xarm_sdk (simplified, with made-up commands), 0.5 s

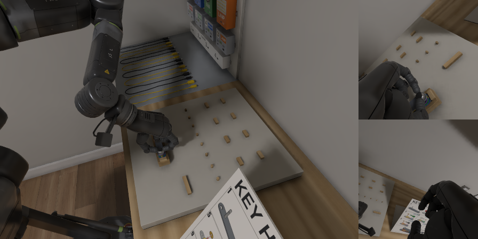R 298 47 563, 0 0 -100, 100 0 0, 11, tips 18 29 106, 17 65 108, 6 44 74, -10 40 66, -21 39 60. L 371 153 67, 0 -1 -100, -99 -12 0, 4, tips 19 -33 107, 19 -58 108, 7 -45 63, -10 -43 56, -22 -42 51. Base. Camera 472 -204 533, -8 71 -70, 99 -1 -12
right.set_servo_cartesian([297.8, 46.6, 562.8, -179.9, 0.2, 90.0])
right.set_gripper_position(98)
right.move_thumb(17.6, 28.5, 106.4)
right.move_index(17.4, 65.3, 107.7)
right.move_middle(6.1, 43.8, 74.2)
right.move_ring(-10.2, 40.0, 66.3)
right.move_little(-21.0, 39.1, 60.0)
left.set_servo_cartesian([371.1, 152.7, 67.2, -179.9, -0.3, -83.3])
left.set_gripper_position(35)
left.move_thumb(18.8, -32.9, 106.5)
left.move_index(19.3, -58.5, 108.3)
left.move_middle(6.7, -45.2, 62.6)
left.move_ring(-10.5, -42.6, 55.8)
left.move_little(-22.1, -42.2, 50.7)
base.move(0.0, 0.0, 0.0)

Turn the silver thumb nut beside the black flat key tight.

right.set_servo_cartesian([297.8, 46.2, 562.8, -179.9, 0.2, 90.0])
right.set_gripper_position(99)
right.move_thumb(17.8, 27.8, 106.5)
right.move_index(17.3, 65.4, 107.7)
right.move_middle(6.1, 43.9, 74.8)
right.move_ring(-10.3, 40.8, 65.9)
right.move_little(-20.4, 38.8, 59.9)
left.set_servo_cartesian([371.4, 151.9, 64.3, -179.8, -0.1, -103.3])
left.set_gripper_position(0)
left.move_thumb(19.4, -47.3, 98.6)
left.move_index(21.2, -43.7, 99.1)
left.move_ring(-10.7, -42.8, 55.4)
left.move_little(-21.4, -41.4, 50.6)
base.move(0.0, -0.1, 0.0)
